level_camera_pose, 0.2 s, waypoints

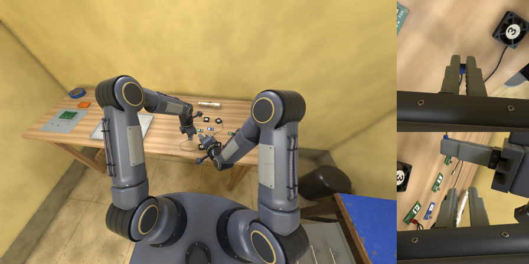R 15 612 421, -41 37 83, -43 -88 18, 14. L -49 665 452, 8 99 -7, 51 -10 -86, 7. Camera 709, 0 80 60, 100 0 0
R504653355459537583457412518014 L488666363508599493551490414007

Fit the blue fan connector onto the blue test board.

R501654358460537584457412518014 L489664365515598489561482423000
